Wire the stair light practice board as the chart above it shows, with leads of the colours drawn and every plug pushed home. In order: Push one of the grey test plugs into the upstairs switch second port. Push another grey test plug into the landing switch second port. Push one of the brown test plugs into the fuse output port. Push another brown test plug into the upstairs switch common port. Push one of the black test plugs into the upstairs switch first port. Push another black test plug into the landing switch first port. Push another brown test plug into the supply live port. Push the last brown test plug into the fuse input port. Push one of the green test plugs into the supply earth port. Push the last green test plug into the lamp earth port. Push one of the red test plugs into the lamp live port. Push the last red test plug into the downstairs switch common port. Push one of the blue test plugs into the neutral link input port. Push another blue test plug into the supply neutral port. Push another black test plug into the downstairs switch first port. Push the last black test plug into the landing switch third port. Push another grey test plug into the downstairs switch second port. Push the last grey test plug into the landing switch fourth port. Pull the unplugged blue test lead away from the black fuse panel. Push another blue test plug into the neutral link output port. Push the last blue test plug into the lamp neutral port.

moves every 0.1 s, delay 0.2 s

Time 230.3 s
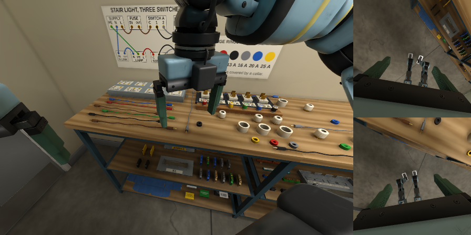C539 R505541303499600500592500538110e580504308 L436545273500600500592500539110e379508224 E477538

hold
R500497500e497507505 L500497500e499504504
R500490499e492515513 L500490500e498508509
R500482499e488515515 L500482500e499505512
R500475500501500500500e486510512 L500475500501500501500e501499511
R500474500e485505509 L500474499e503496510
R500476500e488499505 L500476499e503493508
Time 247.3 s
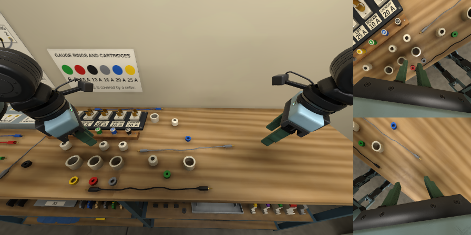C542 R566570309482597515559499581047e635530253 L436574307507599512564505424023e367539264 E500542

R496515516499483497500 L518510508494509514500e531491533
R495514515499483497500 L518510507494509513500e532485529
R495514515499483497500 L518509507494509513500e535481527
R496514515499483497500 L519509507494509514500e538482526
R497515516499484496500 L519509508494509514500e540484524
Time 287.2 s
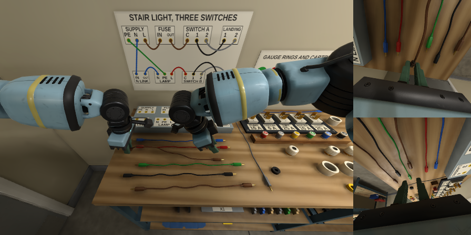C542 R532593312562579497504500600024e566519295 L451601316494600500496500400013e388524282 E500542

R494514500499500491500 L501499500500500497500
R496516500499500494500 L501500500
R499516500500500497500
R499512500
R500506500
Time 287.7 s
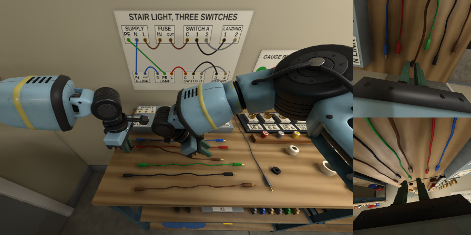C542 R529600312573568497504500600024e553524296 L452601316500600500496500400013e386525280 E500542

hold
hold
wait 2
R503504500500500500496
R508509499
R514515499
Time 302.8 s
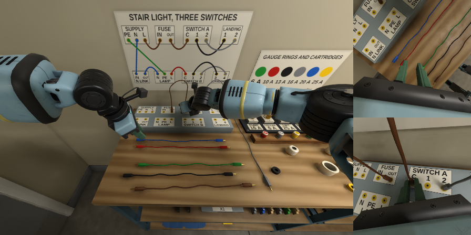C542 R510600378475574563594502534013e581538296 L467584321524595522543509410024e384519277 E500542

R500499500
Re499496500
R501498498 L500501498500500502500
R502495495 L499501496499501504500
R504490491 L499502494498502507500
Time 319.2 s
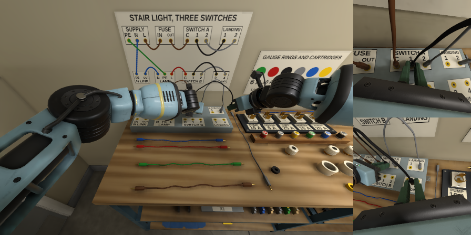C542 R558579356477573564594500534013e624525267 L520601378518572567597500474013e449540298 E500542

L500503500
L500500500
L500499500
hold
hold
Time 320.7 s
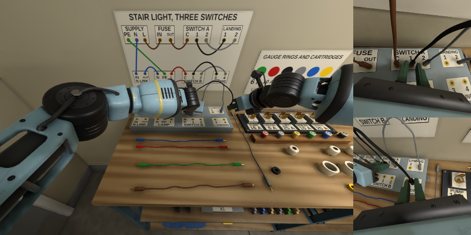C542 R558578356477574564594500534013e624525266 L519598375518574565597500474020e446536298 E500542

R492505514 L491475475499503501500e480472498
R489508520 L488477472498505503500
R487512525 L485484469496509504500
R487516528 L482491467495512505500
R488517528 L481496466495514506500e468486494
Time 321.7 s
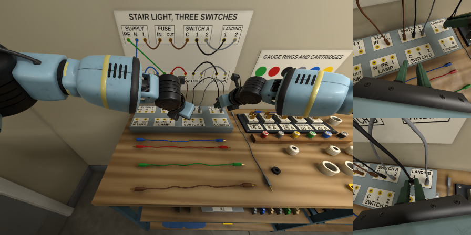C542 R549590375477574563594500534013e608530283 L504584343525583550582508444024e418517293 E500542

R499503502 L481500468494514507500
L485500475495511505500
R500500500 L491500484497507503500
hold
L499501499499501501500
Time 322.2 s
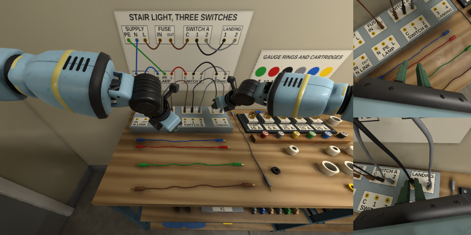C542 R548593378477574564594500534013e606531284 L494584327526590536565511425024e407515289 E500542

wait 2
R500500500
hold
R500501500
R500503498499500501500
R500504498
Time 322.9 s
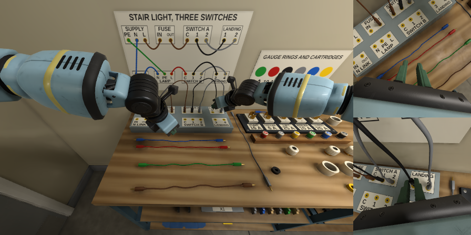C542 R548593378477574564594500534013e606531284 L494584326526590534564511424024e407515289 E500542

R501503499
R500503500
R500503500
R500503500
R500504500
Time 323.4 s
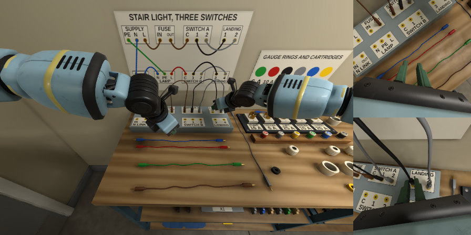C542 R549595377476574563594501534013e607532284 L494584326526590534564511424024e407515289 E500542

R500506500
R500506500
R500504500
hold
hold
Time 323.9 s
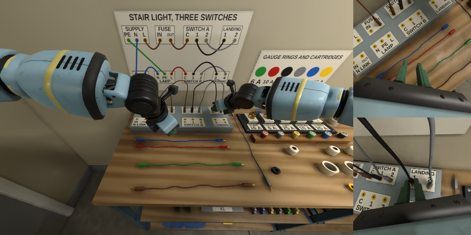C542 R549597377476574563594501534013e607533284 L494584326526590534564511424024e407515289 E500542

R500508500
R500513500
R500515500
R501515500
R501517500
R501515500
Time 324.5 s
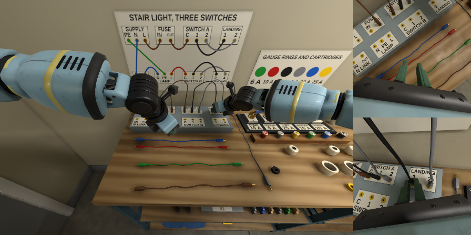C542 R549600378476573564594501534013e607536285 L494584327526590534564511424024e407515289 E500542

R501516500
R501515500
R501511500
R501507500
R500503500
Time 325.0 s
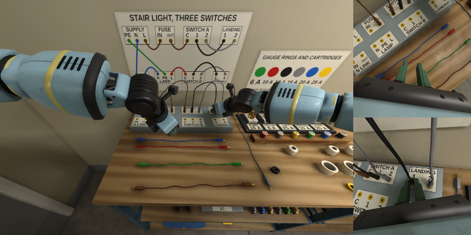C542 R549600378476572565594501534013e607536285 L494584327526590534564511424024e407515289 E500542

R500500500
R500499500e497493501
Re497496502
hold
hold
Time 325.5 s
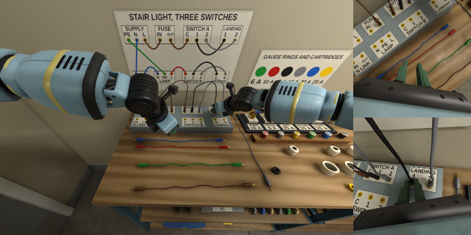C542 R548599377476574563594501534013e606534285 L494584326526590534564511424024e407515289 E500542

R501499500499500500510
R501499500499500500507
hold
hold
hold
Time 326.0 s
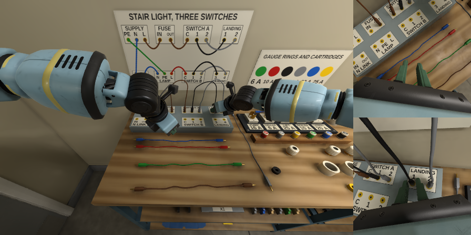C542 R549599377476574563594501534020e606534285 L494583326526590534564511424024e407515289 E500542

R500499498 L500501498499501502500
R501495495 L498501495498502504500
R503489491 L497502490497503507500e507493500
R505484487500500500504 L495503486495504510500e511490500
R507478482 L494505483494505513500
R508475478500499499500 L493506481493506515500
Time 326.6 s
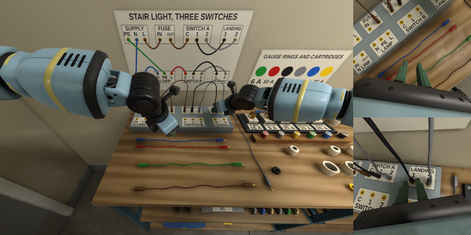C542 R549596374476574563594501534020e609531282 L493584323520593530560513421024e410512289 E500542

R507476475499496498500 L493505480492507515500
R507481472498493497500e517487481 L492504480492507515500
R506488469496490495500e517490481 L492504480493507516500
R506495467495487494500e515492482 L492504480493507516500
R506501466495485493500 L492504480492507516500
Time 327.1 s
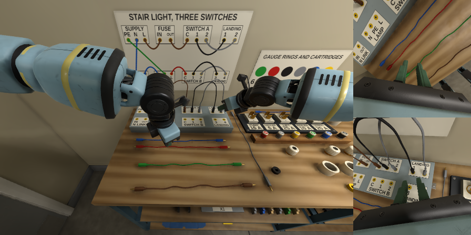C542 R553584361475576560591498541024e619525272 L489587313496599516547516413024e419509290 E500542

R506503466495484493500 L492504480492507516500
R504502466495484493500 L492503481493507516500
R505503465495484493500 L492504481492507516500e524499502
R506503465495485492500 L492503481492507516500e524498501
R506503466495485492500 L493502480493507515500
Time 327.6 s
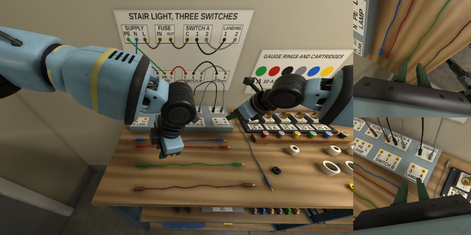C542 R556584343471584545576492565024e626524263 L484589302468595506529515406024e431508291 E500542

R506504465495484493500 L492503480493506515500
R506503465495484493500 L492503481492506516500
R506502466495485492500 L493502482492507516500
R506502466495485492500e506498489 L493503483493507515500
R506502465494484493500e506499489 L494509485494506513500
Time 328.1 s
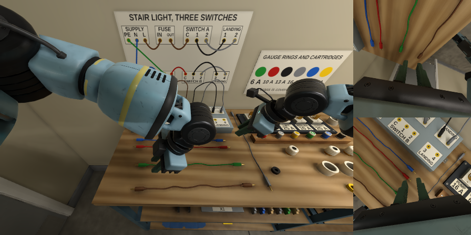C542 R559586324472592529552489585024e631525256 L480591292443582498514508401024e444511292 E500542

R507503465494484493500e505500490 L495515487495504511500
R507503466495485492500e505501491 L497519491497503507500
R507503466495485492500e505505492 L498521495498502504500
R507501466495484493500e505508492 L499518498
R508502467495485493500 L500514499
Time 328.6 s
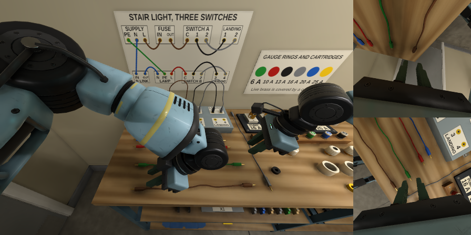C542 R563587305480597513525492597024e635526250 L477597285428569498504501400024e453518293 E500542

R507502471495487494500 L500507500500500500500
R505502475496489494500 L500503501
R503501482497492496500
R502500489498495498500 L500500500
R501500495499497499500
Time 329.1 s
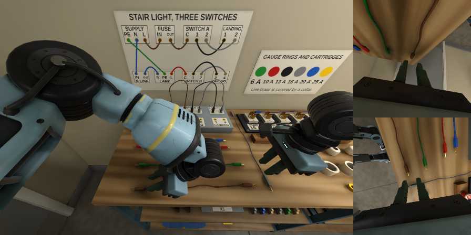C542 R566588290490599501500499600024e637528247 L477602285427568497504500400024e454521294 E500542

hold
hold
L495504500500500500496
L490508499e496500501
L484513499
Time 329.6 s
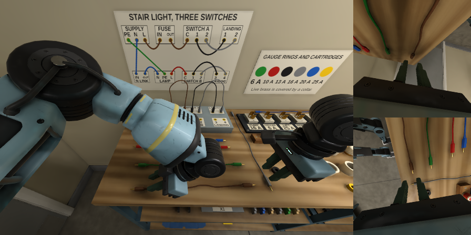C542 R567588288491600500496500600024e637528247 L477602285427568498504500400023e454521294 E500542

L481517499
L481518499
L484514499
L489509500
L494506499
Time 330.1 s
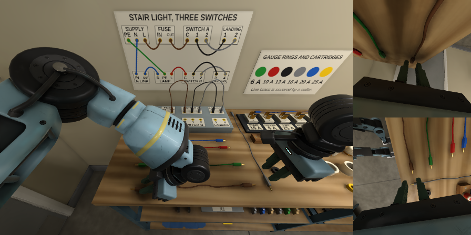C542 R567589288491600500496500600024e637528247 L468610285427568497504500400020e449524295 E500542

L497503499
L499501500
hold
L500500500500500500481
hold
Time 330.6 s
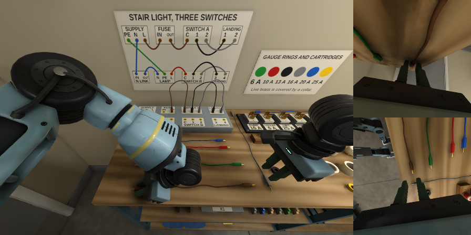C542 R567589288491600500496500600024e637528247 L466613285427568498504500400020e448525296 E500542

hold
hold
hold
L500498500
L501495500500500499500
R499501500500500498500 L501492500500501497500
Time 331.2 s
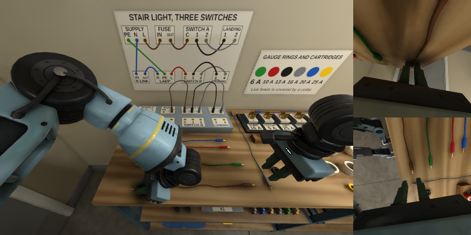C542 R567589288491600500496500600024e637528247 L466612284427568498503500400013e447525296 E500542

R498501500500500495500 L501490500500501495500
R495502500500500492500 L502490500500500491500
R493503499501500489500 L503491501500499488500e477486498
R491504500501500486500e477481531 L504493501501500485500e473487498
R490503500501500484500e470478536 L505495500501500483500e469488497
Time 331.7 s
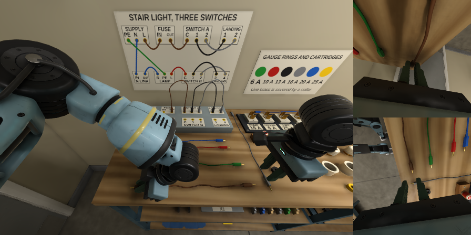C542 R565589288502600500496500600024e632524254 L467607285436577498503500400013e440519295 E500542

R489503500501500483500e464479538 L505495500500500482500
R489504499500500483500e460481537 L505495500500500481500
R489503500500500482500e456486537 L506495500501500481500
R489502500501500482500e453488534 L506494500501500482500
R489503500501500483500e452491530 L506495500500500482500
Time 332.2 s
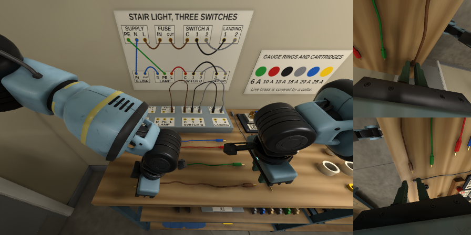C542 R559591288533594501496500600024e613514274 L470604285465594499503500400013e422515293 E500542

R489503500501500483500e450494527 L506494500500500482500
R489503499501500483500e450497524 L505495500500500484500
R489503499500500483500 L504496500500500487500
R490506500500500485500 L503497500501500491500
R492512500500500487500 L502498500501500494500
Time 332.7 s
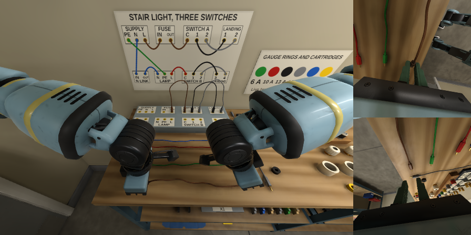C542 R553593287562579503496500600024e586511288 L473602285494600500503500400013e404517288 E500542

R494515500501500491500 L502498500500500497500
R496516500500500494500 L501499500
R498514500
R500512500
hold
